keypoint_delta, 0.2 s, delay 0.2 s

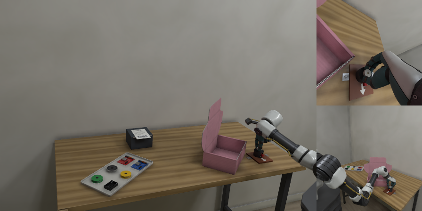R 550 657 1342, 0 100 0, 19 0 98, 15, tips 16 30 124, 25 60 125, 6 61 125, -10 40 62, -21 40 56. Base. Camera 1510, 1 32 95, 100 -4 0

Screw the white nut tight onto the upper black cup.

R499500500498500518503500485t502527490i497486495m500487494r500501496l500501497 B500500500
